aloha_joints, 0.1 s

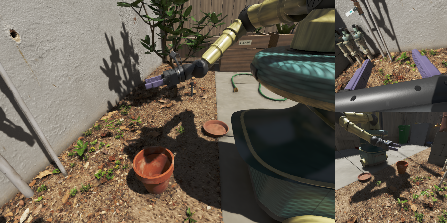R joints 80 92 52 122 122 31 -41, 554 -118 366, 91 38 -18, 36 -93 -12, 81. Torso joints 206. Camera 314 455 586, 24 -83 -51, -97 -24 -6
[1.404, 1.613, 0.907, 2.126, 2.137, 0.547, -0.712, 0.74, 0.206]

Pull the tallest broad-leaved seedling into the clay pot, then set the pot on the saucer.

[1.344, 1.562, 0.945, 2.040, 2.172, 0.375, -0.581, 0.74, 0.206]
